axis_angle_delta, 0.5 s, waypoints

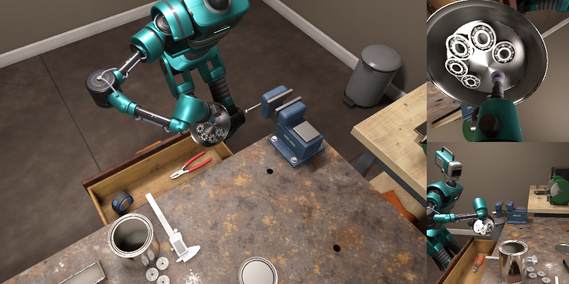R 382 -196 48, -10 60 -80, -94 21 28, 0. Camera 961 -589 896, -49 32 -81, 55 84 0

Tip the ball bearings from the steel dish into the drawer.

position: -0.1 -0.7 0.4; rotation: 0.98 0.19 0.00 21.4
